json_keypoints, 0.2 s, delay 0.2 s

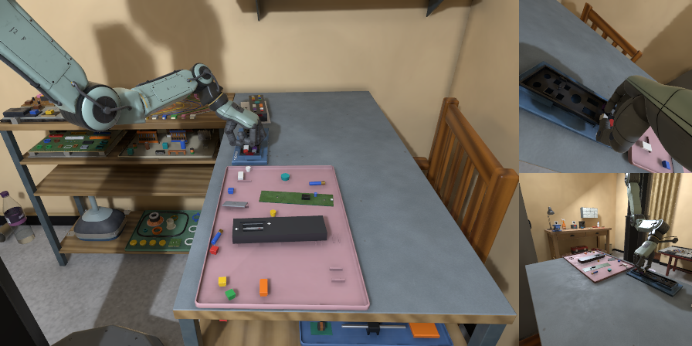R 600 354 828, 2 -1 -100, 94 -35 2, 5, tips 22 39 129, 24 74 131, 8 52 89, -14 48 79. Camera 433 -659 1359, 17 84 -52, 98 -22 -3
{"arm": {"points": [597.9, 354.5, 948.2, 588.3, 358.3, 828.0, 611.8, 349.4, 828.5], "thumb": [21.8, 38.8, 129.1], "index": [23.6, 74.3, 131.2], "middle": [8.0, 51.9, 89.4], "ring": [-13.8, 48.0, 79.5]}}

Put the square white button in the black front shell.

{"arm": {"points": [592.1, 356.5, 952.3, 582.5, 360.2, 832.1, 605.9, 351.4, 832.6], "thumb": [21.7, 39.0, 129.1], "index": [23.2, 74.1, 131.0], "middle": [8.0, 52.0, 89.8], "ring": [-13.8, 48.2, 78.8]}}
